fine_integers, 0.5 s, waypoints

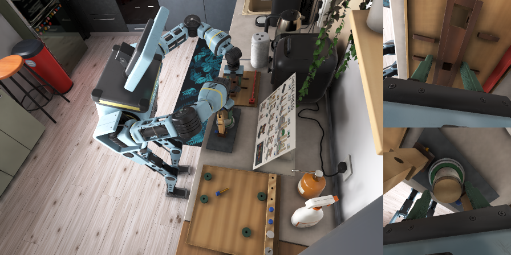R 479 9 1007, 1 -1 -100, 71 -70 1, 71. L 522 302 937, 0 -1 -100, 99 -11 0, 57. Base. Camera 570 -783 2028, -21 55 -81, 98 12 -17
47886,895,100727,28877,12052,58,7057,52167,30171,93714,23381,20917,-145,5740,0,0,0

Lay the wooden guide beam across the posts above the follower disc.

47882,888,100737,28880,12052,61,7057,52150,30166,93674,23376,20916,-140,3330,1,-1,0
